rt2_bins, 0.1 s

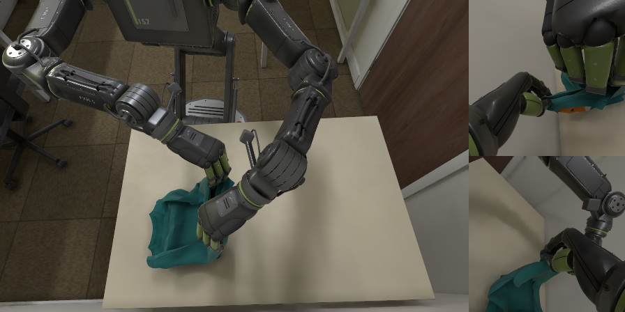R 514 224 215, 32 18 -93, 9 97 22, 0, tips 10 53 118, 20 56 125, 2 60 127, -13 52 122, -27 53 109. L 640 253 213, 26 -3 -97, -44 89 -14, 0, tips 13 -47 121, 22 -58 125, 3 -59 125, -13 -54 122, -28 -55 109. Base. Camera 734 324 780, -43 -10 -90, -13 99 -4

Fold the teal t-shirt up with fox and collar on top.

0 127 130 124 128 128 128 255 128 128 128 128 128 128 128 128 128 128 128 128 128 128 128 128 131 124 128 128 128 255 128 128 128 128 128 128 128 128 128 128 128 128 128 128 128 128 128 128
